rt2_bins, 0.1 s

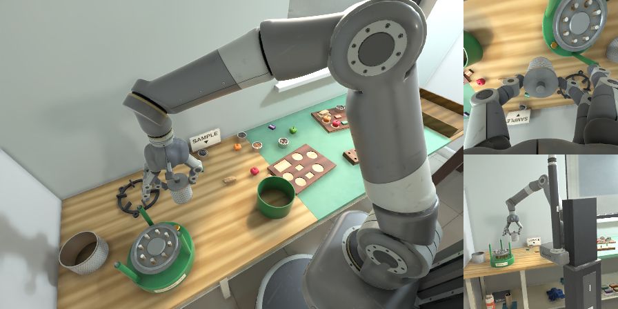R 581 189 249, 0 1 -100, 56 83 1, 59, tips 0 -43 175, 30 96 176, 0 40 178, -30 96 176. Camera 184 353 767, 48 -50 -72, -74 -67 -4

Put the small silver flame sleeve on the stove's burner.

0 124 147 126 128 128 128 180 128 128 128 128 128 128 128 128 128 128 128 128
